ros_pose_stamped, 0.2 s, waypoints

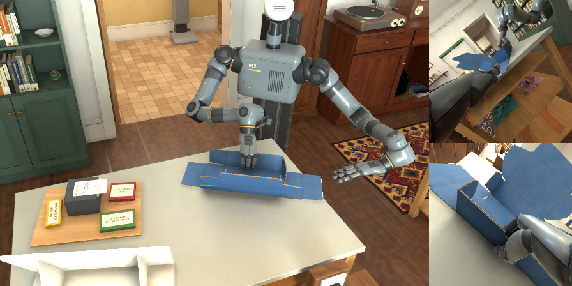R 516 52 818, -6 -2 -100, 95 32 -6, 0, tips 17 39 123, 24 53 123, 6 52 124, -13 49 119. L 447 460 791, 19 -32 -93, -45 81 -37, 25, tips 58 -103 74, 33 -140 100, 6 -150 105, -22 -143 99. Base. Camera 1755 355 1829, -76 -28 -58, -36 93 1
right_pose: {position: {x: 0.5161, y: 0.0519, z: 0.8181}, orientation: {x: -0.584, y: -0.811, z: 0.027, w: 0.016}}
right_gripper: {position: 0.0000}
right_thumb: {thumb_x: 0.0166, thumb_y: 0.0392, thumb_z: 0.1226}
right_index: {index_x: 0.0241, index_y: 0.0532, index_z: 0.1232}
right_middle: {middle_x: 0.0056, middle_y: 0.0518, middle_z: 0.1235}
right_ring: {ring_x: -0.0128, ring_y: 0.0493, ring_z: 0.1191}
left_pose: {position: {x: 0.4470, y: 0.4598, z: 0.7911}, orientation: {x: -0.248, y: 0.950, z: -0.180, w: 0.053}}
left_gripper: {position: 0.0255}
left_thumb: {thumb_x: 0.0576, thumb_y: -0.1030, thumb_z: 0.0735}
left_index: {index_x: 0.0329, index_y: -0.1399, index_z: 0.1002}
left_middle: {middle_x: 0.0056, middle_y: -0.1500, middle_z: 0.1053}
left_ring: {ring_x: -0.0217, ring_y: -0.1427, ring_z: 0.0993}
base: {forward: 0.0000, left: 0.0000, turn_left: 0.000}

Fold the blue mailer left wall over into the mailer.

right_pose: {position: {x: 0.5158, y: 0.0507, z: 0.8080}, orientation: {x: -0.584, y: -0.811, z: 0.034, w: 0.021}}
right_thumb: {thumb_x: 0.0218, thumb_y: 0.0744, thumb_z: 0.1038}
right_index: {index_x: 0.0231, index_y: 0.0360, index_z: 0.1151}
right_middle: {middle_x: 0.0056, middle_y: 0.0423, middle_z: 0.1181}
right_ring: {ring_x: -0.0128, ring_y: 0.0470, ring_z: 0.1182}
left_pose: {position: {x: 0.4338, y: 0.4524, z: 0.7665}, orientation: {x: -0.257, y: 0.948, z: -0.180, w: 0.054}}
left_gripper: {position: 0.0258}
left_thumb: {thumb_x: 0.0585, thumb_y: -0.1030, thumb_z: 0.0736}
left_index: {index_x: 0.0330, index_y: -0.1430, index_z: 0.0960}
left_middle: {middle_x: 0.0056, middle_y: -0.1532, middle_z: 0.1012}
left_ring: {ring_x: -0.0217, ring_y: -0.1458, ring_z: 0.0951}
